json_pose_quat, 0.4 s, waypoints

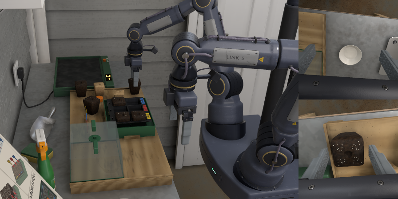R 378 -471 104, 0 -1 -100, 2 100 -1, 68. L 375 215 289, 0 0 -100, 0 100 0, 110. Camera 640 1012 822, -19 -86 -48, -98 20 4
{"right": {"position": [0.378, -0.471, 0.104], "rotation": [0.001, 0.011, 1.000, -0.003], "gripper": 0.068}, "left": {"position": [0.375, 0.215, 0.289], "rotation": [0.001, 0.000, -1.000, -0.001], "gripper": 0.110}}

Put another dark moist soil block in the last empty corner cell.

{"right": {"rotation": [0.002, 0.011, 1.000, -0.003], "gripper": 0.045}, "left": {"position": [0.376, 0.215, 0.289], "rotation": [0.001, 0.000, -1.000, 0.000]}}
